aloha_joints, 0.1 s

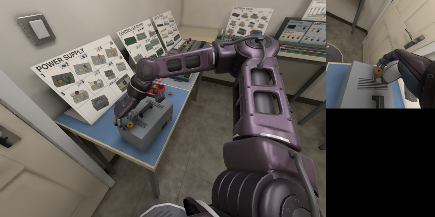R joints 115 51 -114 116 125 -49 -40, 408 -79 129, 0 -1 -100, -1 100 -1, 25, tips 13 20 105, 20 59 106, 5 58 105, -8 34 55, -18 33 50. Torso joints 599. Base. Head -31 46. Camera 120 -44 482, 60 -36 -72, -51 -86 0
[1.999, 0.885, -1.985, 2.023, 2.178, -0.859, -0.693, 0.32, 0.013, 0.020, 0.105, 0.020, 0.059, 0.106, 0.005, 0.058, 0.105, -0.008, 0.034, 0.055, -0.018, 0.033, 0.050, 0.599, 0.000, 0.000, 0.000, -0.538, 0.798]

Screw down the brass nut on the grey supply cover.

[1.874, 0.776, -1.861, 1.822, 2.370, -1.178, -1.244, 0.32, 0.013, 0.020, 0.105, 0.020, 0.059, 0.106, 0.005, 0.058, 0.105, -0.008, 0.034, 0.055, -0.018, 0.033, 0.050, 0.600, 0.000, 0.000, 0.000, -0.537, 0.798]
